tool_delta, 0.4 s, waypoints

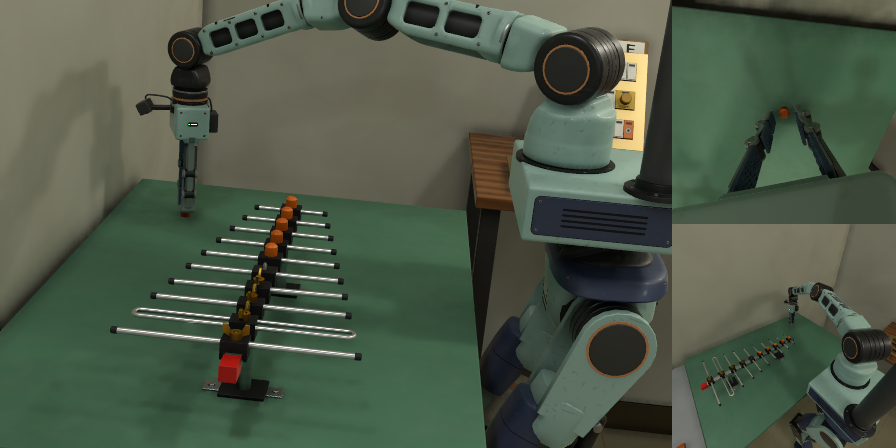R -232 620 1872, -1 100 0, -26 -1 96, 34. Base. Camera 658, 3 33 94, 100 -8 0

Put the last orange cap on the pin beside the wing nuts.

R500500512500500500500 B500500500
